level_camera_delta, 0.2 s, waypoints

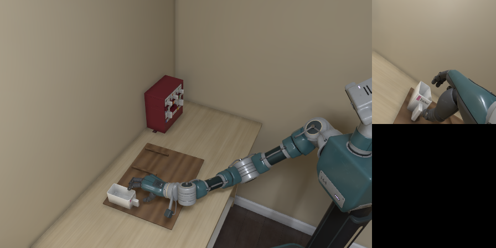R -174 945 705, -61 76 22, -71 -65 28, 66, tips 15 6 125, 24 87 125, 6 87 126, -10 40 66, -21 39 60. Base. Camera 1050, 2 63 78, 100 -2 0

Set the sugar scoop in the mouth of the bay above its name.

R489522504500500500492t500504500i500496500m500496500l500500500 B500500500
